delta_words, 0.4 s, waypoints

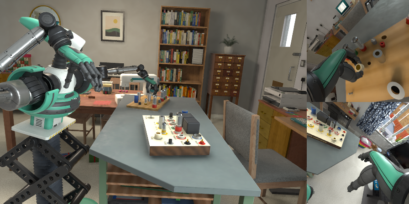R -231 145 754, 1 100 0, 99 -1 -15, 96, tips 15 -12 123, 21 106 124, 4 106 125, -13 107 122, -28 104 102. L 3 374 1782, 0 100 0, -99 0 16, 22, tips 15 -28 124, 23 -65 125, 6 -65 125, -10 -40 61, -21 -39 55. Base. Camera 433, 1 24 97, 100 -5 0

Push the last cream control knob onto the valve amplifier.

R right 0 L up 56 near 63 cw 5 close 15t502472490i499512496m499515494r500499496l500499497 B500500500
